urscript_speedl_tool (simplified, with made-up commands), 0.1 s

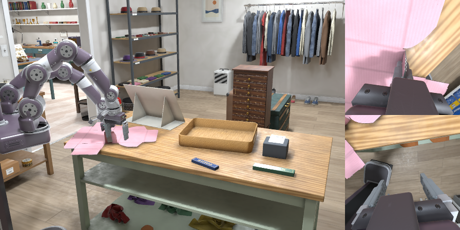R -290 571 1525, 3 99 10, 90 1 -43, 94. L -389 705 1813, 12 99 0, -3 0 -100, 6. Base. Camera 1514, -1 30 96, 100 2 0

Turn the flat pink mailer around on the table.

right: speedl(in_tool([0.000, 0.000, 0.000, 0.00, 0.00, 0.00]), a=5)
right: rq_move(0)
left: speedl(in_tool([0.001, 0.003, 0.000, 0.02, -0.03, -0.08]), a=5)
left: rq_move(135)
set_base([0.000, 0.000, 0.00])
